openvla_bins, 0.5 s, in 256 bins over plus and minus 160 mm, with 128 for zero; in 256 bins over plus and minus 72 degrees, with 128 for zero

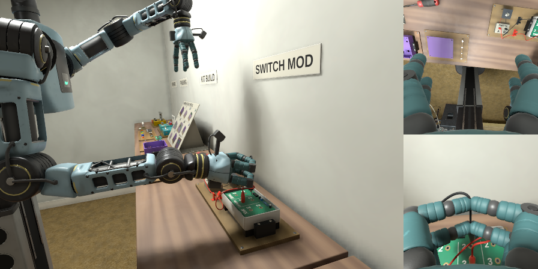R 141 88 587, 97 8 22, 20 19 -96, 0, tips 19 -4 107, 19 5 107, -19 4 109, -19 -5 109. L -60 -252 858, 7 98 21, 37 16 -91, 112, tips 19 66 131, 19 -66 131, -19 -66 131, -19 66 131. Base. Camera 361, -7 -98 -21

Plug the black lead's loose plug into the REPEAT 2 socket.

130 138 133 128 128 128 0 128 128 128 128 128 128 128 128 128 128 128 128 128 128 128 128 128 128 255 128 128 128 128 128 128 128 128 128 128 128 128 128 128 128
